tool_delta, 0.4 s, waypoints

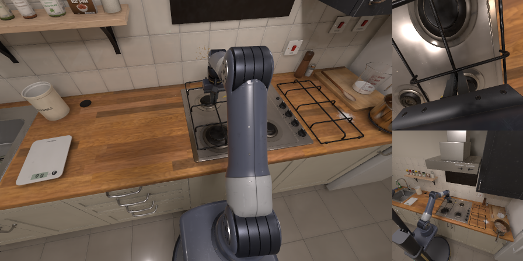R 88 580 642, 1 100 1, -99 1 -16, 6. Base. Head -10 52. Camera 675, 0 79 62, 100 0 0

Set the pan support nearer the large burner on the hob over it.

R501498528496502500494
